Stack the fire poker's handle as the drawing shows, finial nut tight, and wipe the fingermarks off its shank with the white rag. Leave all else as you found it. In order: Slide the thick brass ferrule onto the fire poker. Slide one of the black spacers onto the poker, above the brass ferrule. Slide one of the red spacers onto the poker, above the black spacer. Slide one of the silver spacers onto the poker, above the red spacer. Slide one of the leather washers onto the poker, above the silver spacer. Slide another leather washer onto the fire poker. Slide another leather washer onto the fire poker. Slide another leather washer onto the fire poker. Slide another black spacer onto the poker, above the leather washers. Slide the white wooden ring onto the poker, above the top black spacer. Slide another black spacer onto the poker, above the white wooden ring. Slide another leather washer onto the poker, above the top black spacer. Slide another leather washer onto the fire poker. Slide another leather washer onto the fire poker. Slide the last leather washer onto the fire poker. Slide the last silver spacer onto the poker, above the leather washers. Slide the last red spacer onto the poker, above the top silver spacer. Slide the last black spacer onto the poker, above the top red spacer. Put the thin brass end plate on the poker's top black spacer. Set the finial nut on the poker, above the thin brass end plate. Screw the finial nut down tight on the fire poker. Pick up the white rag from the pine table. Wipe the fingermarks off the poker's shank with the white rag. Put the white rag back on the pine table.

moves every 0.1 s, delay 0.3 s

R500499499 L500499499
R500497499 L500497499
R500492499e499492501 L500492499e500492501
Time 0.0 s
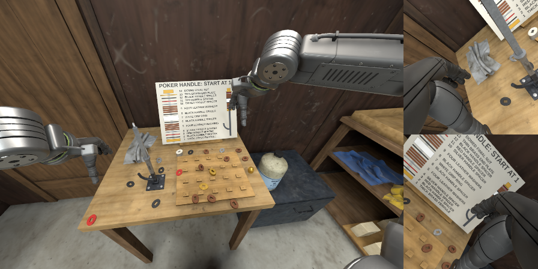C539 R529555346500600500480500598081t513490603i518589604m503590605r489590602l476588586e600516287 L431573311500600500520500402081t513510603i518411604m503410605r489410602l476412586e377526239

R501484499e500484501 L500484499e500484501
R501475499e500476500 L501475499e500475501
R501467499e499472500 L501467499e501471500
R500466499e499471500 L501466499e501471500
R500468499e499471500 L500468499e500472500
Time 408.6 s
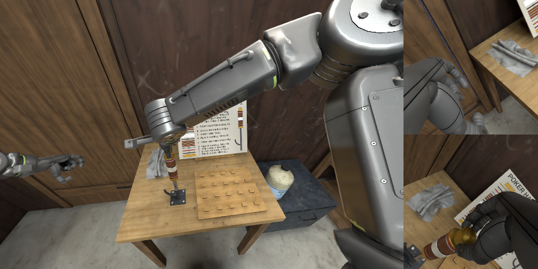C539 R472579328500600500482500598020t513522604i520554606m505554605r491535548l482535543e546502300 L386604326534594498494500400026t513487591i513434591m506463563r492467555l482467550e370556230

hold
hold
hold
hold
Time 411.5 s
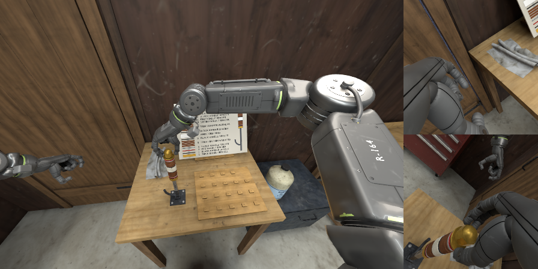C539 R472579328502600502401502486034t513516604i520562606m506562605r492534555l482533550e566533316 L386604326534594498494500400026t513487591i513434591m506463563r492467555l482467550e370556229

hold
hold
hold
hold
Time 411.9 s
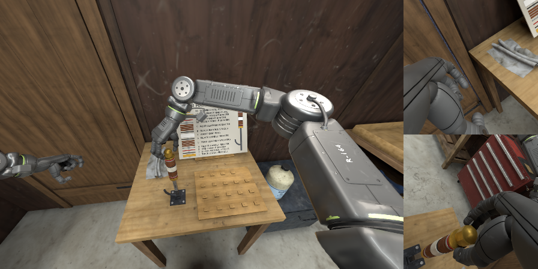C539 R472579328500600501427501431034t513516604i520562606m506562605r492534555l482533550e557540319 L386604326534594498494500400026t513487591i513434591m506463563r492467555l482467550e371556229

R501499499
hold
hold
Rt500505500i500493500m500495500
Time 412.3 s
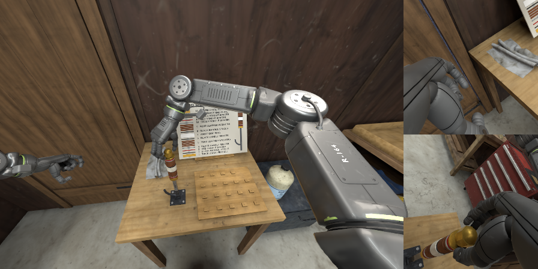C539 R472579328499600501432500426034t513516604i520562606m506562605r492534555l482533550e555540319 L386604326534594498494500400026t513487591i513434591m506463563r492467555l482467550e370556229

hold
Rt500505500i500493499m500495500
Rt500504500i500493499m500495500
Rt500504500i500496500m500495500
Rt500499500i500499500m500497500
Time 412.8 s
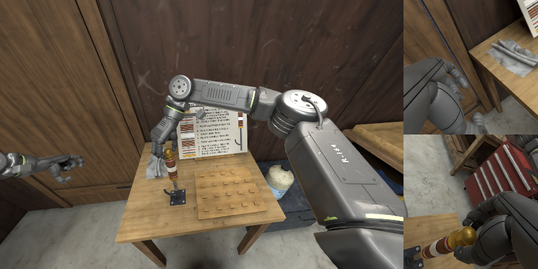C539 R472579328499600501432500427027t513519604i520557606m506559605r492534555l482533550e555540319 L386604326534594498494500400026t513487591i513434591m506463563r492467555l482467550e371556229

Rt500508498i499497499m500498499
Rt501515496i499494497m499495497r500500497l501500498
Ri499494498
Ri499493498m500494498
R501499499500511500500r500500498l500500498
R501500499500531500500r500500498e521489496
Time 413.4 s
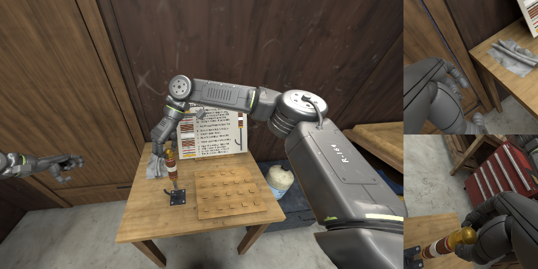C539 R472579328499600501432500427021t513521604i520554605m505555605r492534555l482533549e555540319 L386604326534594498494500400026t513487591i513434591m506463563r492467555l482467550e371556229

R502500499500550500500r500500498l500500498
R502500499500561501500t502514497i498492498m499493498r500500498l501501498e536465485
R502499499500566502500t503515496m499492497r500500498
R501499498500567503500t503517495i498491497r500500498l500501498
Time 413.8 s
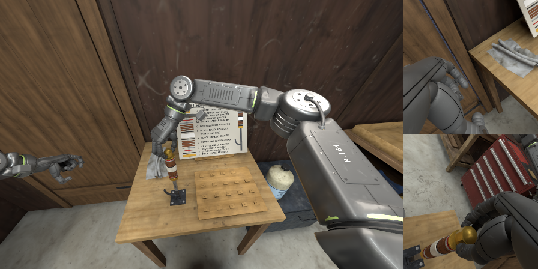C539 R472579328500600501424501435020t512522604i520554605m506555605r492534552l482533547e558539319 L386604326534594498494500400026t513487591i513434591m506463563r492467555l482467550e371556229

R501499498500567503500t503518495i499490497m500491497r500501498e494427465
R501499498500567503500
R502499498500568503500t504518495r500501499l500501499
R503499499500568502500
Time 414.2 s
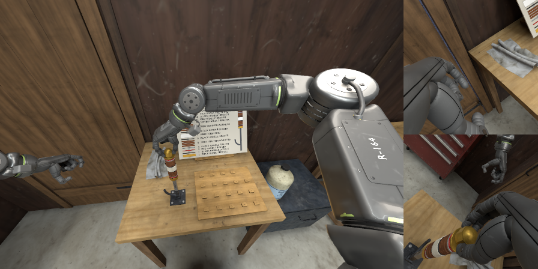C539 R472579328502600502400502499020t512522604i520554605m505555605r492534549l482534544e566526313 L386604326534594498494500400026t513487591i513434591m506463563r492467555l482467550e370556230

R503500500501568502500e455473480
R502500501502569501500r500501499e460499500
R502499500502569501500
R501499500502569501500
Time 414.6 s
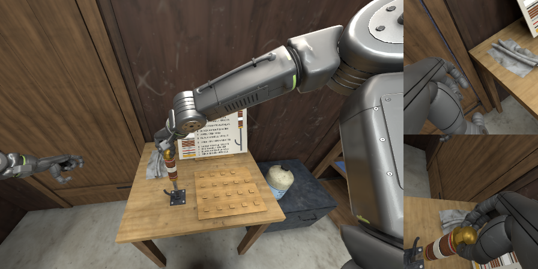C539 R472580327501600500425501566019t511522604i521553605m505555605r492535548l482535543e557503301 L386605326534594498494500400026t513487591i513434591m506463563r492467555l482467550e371556230

R501499499501565500500e443500490
R500499497501559500500
R501499497501546500500e462507495
R501499498501528500500
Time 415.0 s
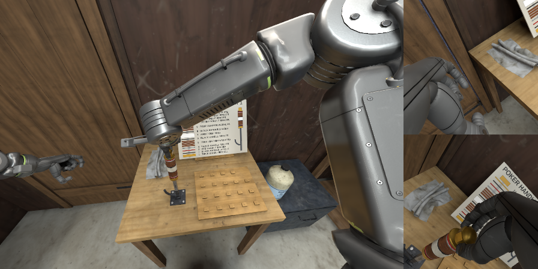C539 R472579328499600500491500600019t512522604i521553605m505554605r492536547l482535543e544502299 L386604326534594498494500400026t513487591i513434591m506463563r492467555l482467550e370556230

hold
Rt504515496i498491497m500493497
Rt504513497i498493498m500494498
hold
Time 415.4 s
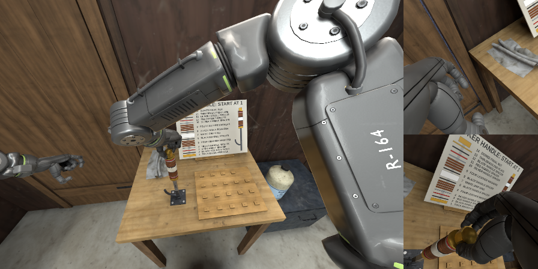C539 R473579328499600501544500590019t512522604i521553605m505555605r492536547l482535543e532503297 L386604326534594498494500400026t513487591i513434591m506463563r492467555l482467550e371556230

hold
Rt501507499i499496499m500497499
R501500499500499500500t499500500i500499500m500499500
R501500499500498500500t500499500i500501500m500501500
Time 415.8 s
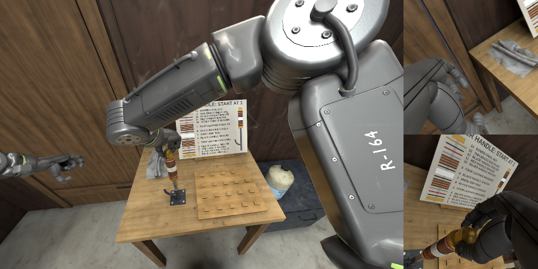C539 R472579328499600501548499588020t513522605i521554606m506555606r492536547l482535543e530503297 L386604326534594498494500400026t513487591i513434591m506463563r492467555l482467550e371556229

R501500498500497500500t500499500i500501500m500502500
Rt501498500i500502500
R502500499500494500500t500497500i500503500m500503500
R502500500500478500500t500495499i500508499m500507499r500500502l500498502e512491496
R502499500500458500500t500497499i499506499m500506499r500499503l500499502
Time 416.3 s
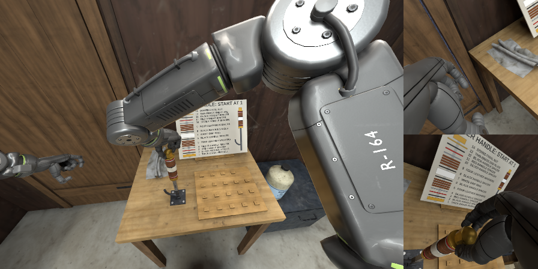C539 R472579328499600501546499589023t512520605i521555606m506556606r492536547l482535543e530503297 L386604326534594498494500400026t513487591i513434591m506463563r492467555l482467550e371556229

R502499499500444499500t500498500m500503500r500498504l500498505e546499511
R502499498500436499500r500499505l500500503e560517525
R502500498501434500500l500500502
R502499499501433501500r500500503l500500501
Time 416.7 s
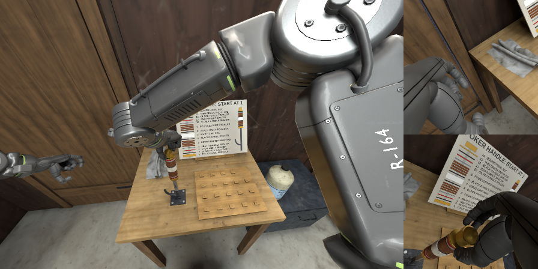C539 R473580328500600501528500596034t513516604i521562605m506563605r492535549l482534544e535502297 L386604326534594498494500400026t513487591i513434591m506463563r492467555l482467550e371556229

R502499499501433501500t500501500r500500502l501499503
R502499499501433500500
R502499500500433501500
R501499501500433501500
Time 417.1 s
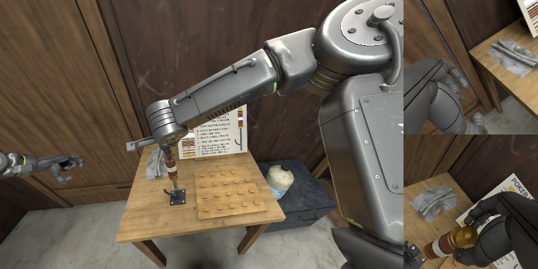C539 R472580327501600500458500591035t513515605i520563605m506563606r492534554l482534548e553507304 L386604326534594498494500400026t513487591i513434591m506463563r492467555l482467550e370556229

R501499502500433502500
R501499502500433502500e501558523
R502499501499433502500
R501499499499433501500e472540517
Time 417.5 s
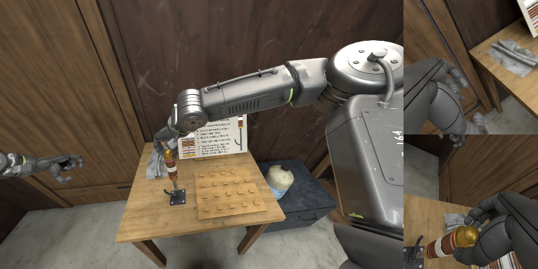C539 R472580327502600501408502539034t513516605i520563605m506563606r492534555l482533550e566520310 L386604326534594498494500400026t513487591i513434591m506463563r492467555l482467550e370556230

R501499498498438501500
R501499498498446501500e463516508
R501499498498463501500
hold
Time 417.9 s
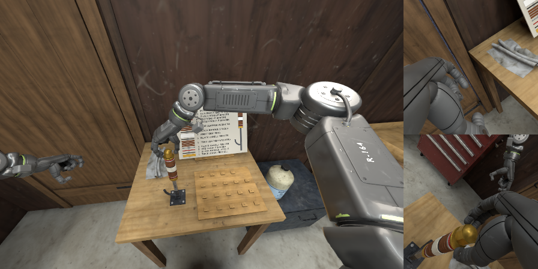C539 R472580328502600502405502468034t513516605i520563605m506563606r492534555l482533550e564536317 L386604326534594498494500400026t513487591i513434591m506463563r492467555l482467550e370556229

hold
hold
hold
hold
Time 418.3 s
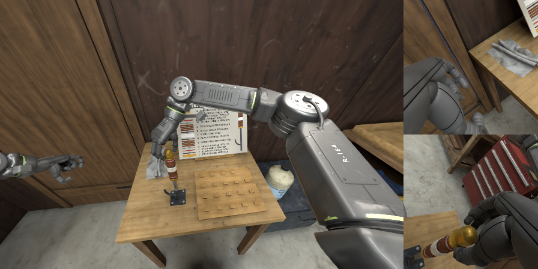C539 R472580328500600501431501428034t513516605i520563605m506563606r492534555l482533550e556540319 L386605326534594498494500400026t513487591i513434591m506463563r492467555l482467550e371556229

Rt500503500i500498501m500496500
Rt500505500i500496501m500494500
Rt500505500i500496500m500494500
Rt500505500i500494500m500494500
Rt500505500i500494500m500494500
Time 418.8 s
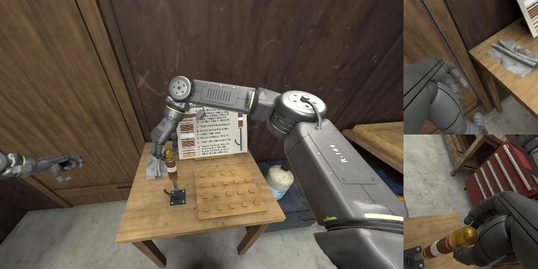C539 R472580328500600501432500427033t513517605i520563605m506562606r492534555l482533550e555540319 L386604326534594498494500400026t513487591i513434591m506463563r492467555l482467550e371556229

Rt500500499i500494500m500499499
Rt500502500i500498500m500497499
Rt501510498i499496499m499495498l500500499
Rt501517496i499494498m499492497r500500497l500500498
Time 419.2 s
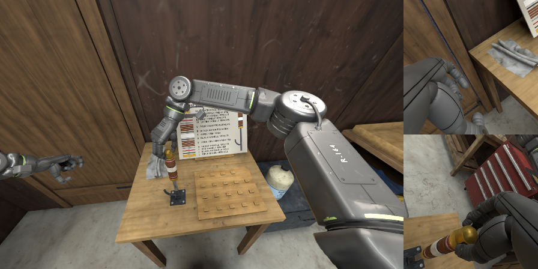C539 R472580328500600501432500427023t513521605i520556606m506556606r492534555l482533550e555540319 L386604326534594498494500400026t513487591i513434591m506463563r492467555l482467550e371556229

Rt501515496
R501499499500503500500t502515496i499493498m500492497l501500498
R501499499501521500500r500500498l501500498e516492497
R501499499501541500500t502515496i499492498r500500498
R502499499501557501500r500500498l500500498e538472488
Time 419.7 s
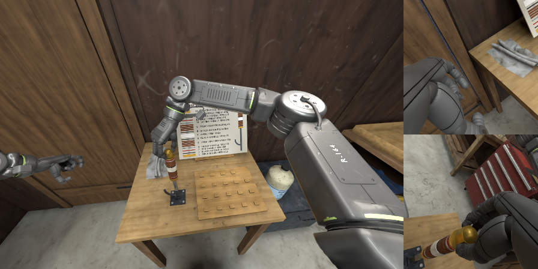C539 R472580328500600501432500427020t512522605i520555606m505555605r492534553l482533548e555540319 L386604326534594498494500400026t513487591i513434591m506463563r492467555l482467550e371556229

R502499498500564502500t502517495i499491497m500491497r499500498l500500498
R502499498500567503500t502519494m500490496r499500498e522445476
R501499498500567503500t503520494i499490497r500500498l500501498
R501499498500567503500r500501498e484421460
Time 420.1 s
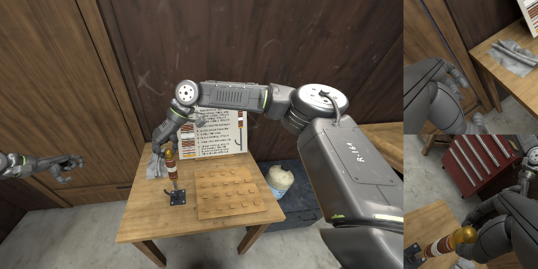C539 R472580328502600502407502462020t512522605i520555606m505555605r492534550l483533546e562536318 L386604326534594498494500400026t513487591i513434591m506463563r492467555l482467550e371556229

R502499498500567503500i498491497
R502499498500568503500
R502499499500568502500e453459469
R502499500501569502500e458487490
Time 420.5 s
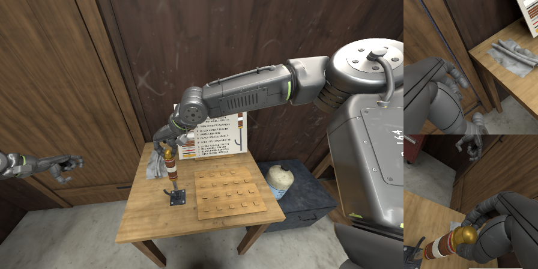C539 R472580328501600501406501535020t512522605i521554605m506554605r492534548l482534544e565517309 L385605326534594498494500400026t513487591i513434591m506463563r492467555l482467550e370556229

R502499500502569501500e459505504
R502499500502569501500
R501499499502567500500e444501493
R501499498501562500500
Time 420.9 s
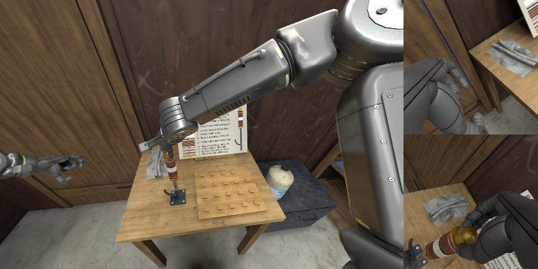C539 R472580328500600499455501589020t512522605i520554605m506554605r492535548l482534544e552501299 L386604326534594498494500400026t513487591i513434591m506463563r492467555l482467550e371556230

R500498497501554500500
R501498498501537500500
Rt505520494r500501499l500501499
hold
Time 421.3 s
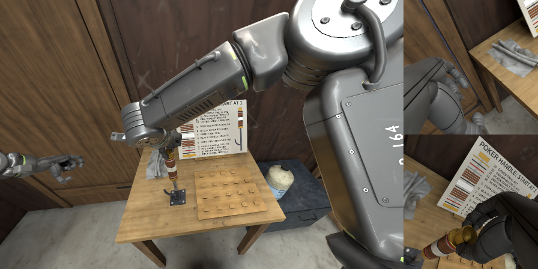C539 R473580328499600500525500597020t512522605i520554605m506554605r492535548l482534544e537502298 L386604326534594498494500400026t513487591i513434591m506463563r492467555l482467550e371556230

hold
R501499498
hold
Rt501515496i499493498m499493498
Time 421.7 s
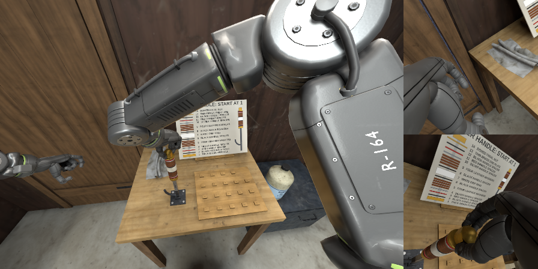C539 R473580328499600501547500588020t514522605i520555605m506554605r492535547l482535543e530503297 L386604326534594498494500400026t513487591i513434591m506463563r492467555l482467550e371556229

Rt500505499i500497499m500498499e500504503
R501499499500499500500t500499500i500501500m500501500
R501499499500498500500t500498500i500501500
Rt500498500i500501500m500501500
R501499499500497500500t500498500i500502500m500502500
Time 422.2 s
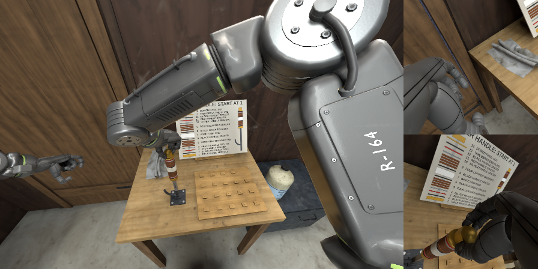C539 R472580328499600501547500588021t514522605i520556605m506555606r492536547l482535543e530503297 L386604326534594498494500400026t513487591i513434591m506463563r492467555l482467550e371556229

R501499499500494500500t500495500i500505500m500507500r500500501l500500501
R501500499500477500500t500496500i500505500r500498503l501498502e511491495
R502500500500459500500r500499505l500499504
R502500499500444499500t499500500r500499503l500499503e546499511
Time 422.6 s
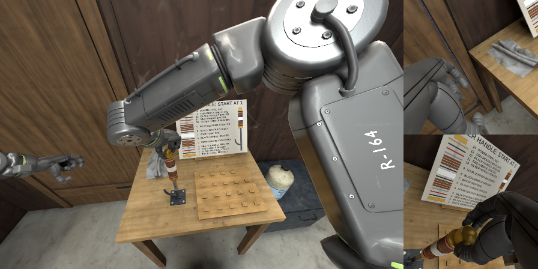C539 R472579328499600501545500589026t513519605i520558605m506557606r492536547l482535543e531503298 L386604326534594498494500400026t513487591i513434591m506463563r492467555l482467550e371556229

R503499498501437499500r500500502e560516525
R503499499501434500500r500500502l500500503
R502499499501433500500
R502499499500433500500r500500502
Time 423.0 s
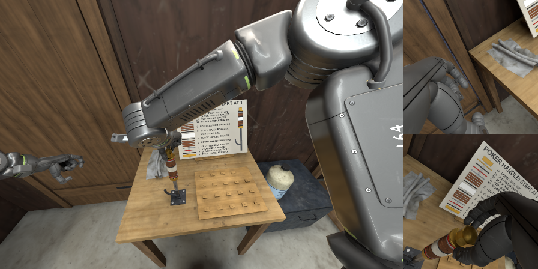C539 R472580328500600500503500600034t513516605i520562606m506563606r492534551l482533546e538502298 L386604326534594498494500400026t513487591i513434591m506463563r492467555l482467550e371556230

R501499499500433501500r500500502e548535518
R501499500500433501500l501500501
R501499501500433502500r500500502
R502499502500433502500
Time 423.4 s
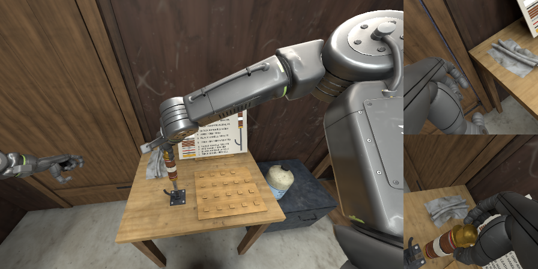C539 R472580327502600500435501576034t513516605i520563606m506563606r492534553l482533549e557510306 L386604326534594498494500400026t513487591i513434591m506463563r492467555l482467550e370556229

R502499502500433502500
R501499500499432502500e487555521
R501499499499433502500e472541517
R501499498499438501500
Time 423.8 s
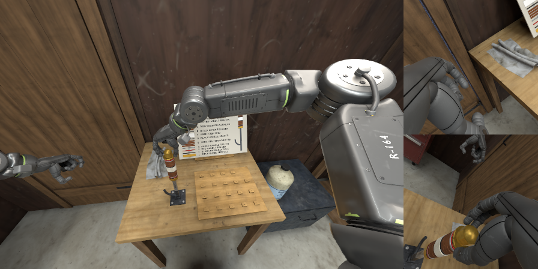C539 R472580328502600501401502513034t513516605i520563606m506563606r492534556l482533550e567524312 L386604326534594498494500400026t513487591i513434591m506463563r492467555l482467550e370556229

R501499498498446501500e462516508
R501499498498463501500
hold
hold
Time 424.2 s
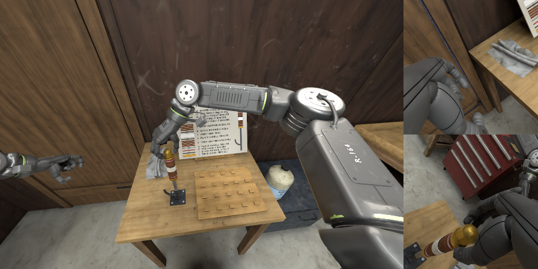C539 R472580328501600502416502445034t513516605i520563606m506563606r492534556l482533550e562538318 L386604326534594498494500400026t513487591i513434591m506463563r492467555l482467550e370556229

hold
hold
hold
Rt500504500i500497500m499496500
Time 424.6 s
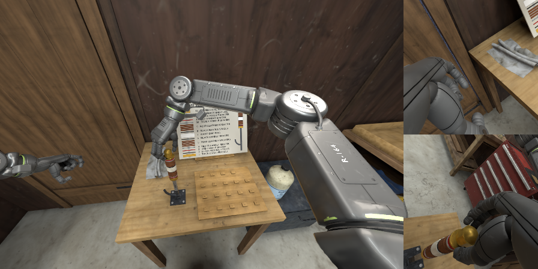C539 R472580328499600501432500427034t513516605i520563606m506563606r492534556l482533550e555540319 L386604326534594498494500400026t513487591i513434591m506463563r492467555l482467550e371556229

Rt500506500i500494500m499494500
Rt500506500m500494500
Rt500506500i500494500m500494500
Rt500505500i500494500m500494500
Rt500500499i500494500m500499499
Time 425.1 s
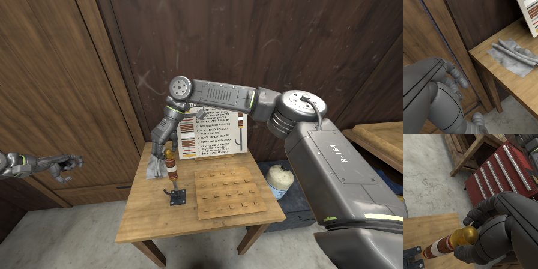C539 R472580328500600500432500427028t513519605i520560606m505560606r492534556l482533550e555540319 L386604326534594498494500400026t513487591i513434591m506463563r492467555l482467550e371556229

Rt500509498i499497499m500496498r500500499
Rt501517495i499495498m500493497r500500497l500500498
R501499499501503500500t502520494i498494497m500492497
R501499499501521500500t502518495l500500498
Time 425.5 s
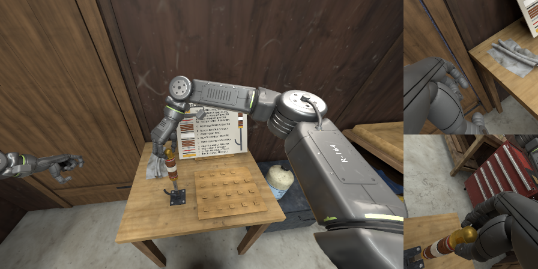C539 R472579328500600500432500427022t513520605i521554606m505556606r492534556l482533550e555540319 L386604326534594498494500400026t513487591i513434591m506463563r492467555l482467550e371556229

R501499499501541500500i499492498m499491497r500500498l500500498e530483493
R502499498500557501500i499492498r500500498
R502499498500564502500t502519494i499491497m499490496r500500498l500500498e534458482
R502499498500566502500i498491497m500490496r500500498
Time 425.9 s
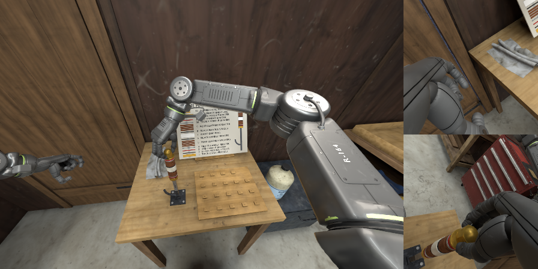C539 R472580328500600501424501435020t513523605i520555605m506556606r492534553l482533548e556540319 L386604326534594498494500400026t513487591i513434591m506463563r492467555l482467550e371556229

R501499498500567503500r500500498l500501498
R501499498500567503500r500500498e483422460
R501499498500567503500
R502499498500568502500r499501498l500501498
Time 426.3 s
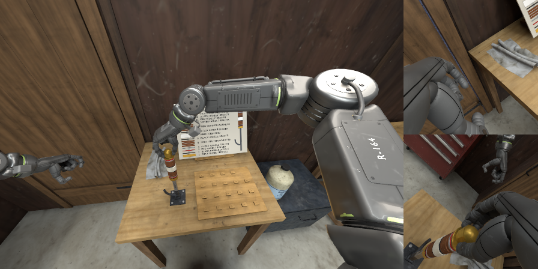C539 R472580328502600502400502498019t512524605i520555605m505556605r492534550l482533546e566528314 L386604326534594498494500400026t513487591i513434591m506463563r492467555l482467550e370556229

R503499499500568502500e453459469
R502499501501569502500e459487491
R502498502502569501500e460506505
R502498501502569501500r500501500
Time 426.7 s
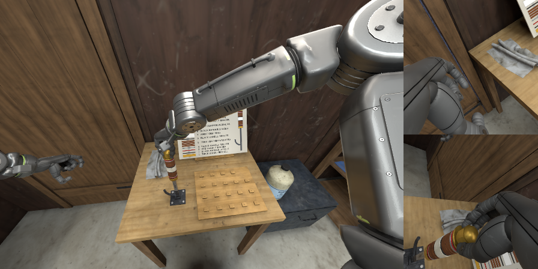C539 R472580327501600499425501566019t512524605i520555605m505556605r492534548l482535543e559505302 L386604326534594498494500400026t513487591i513434591m506463563r492467555l482467550e370556230

R501499500502568500500e444502493
R501499498502562500500
R500498497501554500500
R501498497501537500500
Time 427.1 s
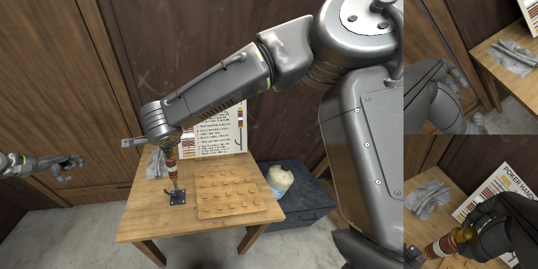C539 R472580328499600499491501600019t512523605i520555605m505556605r491535547l482535543e546502300 L386604326534594498494500400026t513487591i513434591m506463563r492467555l482467550e370556229

hold
hold
hold
hold
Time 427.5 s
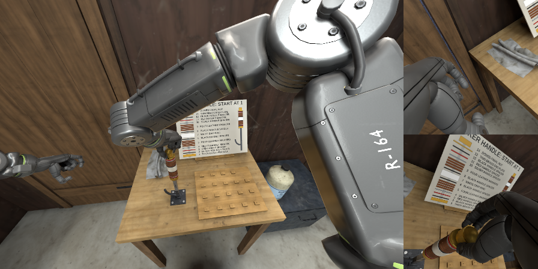C539 R473580328499600501544500590019t512524605i520555605m505556605r491535547l482535543e532503297 L386604326534594498494500400026t513487591i513434591m506463563r492467555l482467550e371556229

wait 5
Rt502510498i499495499m500495499e500503504
R502498499500499500500t500499500i500499500m500499500
R502498499500498500500i500501500m500501500
R502498499500497500500t500499500i500502500m500501500
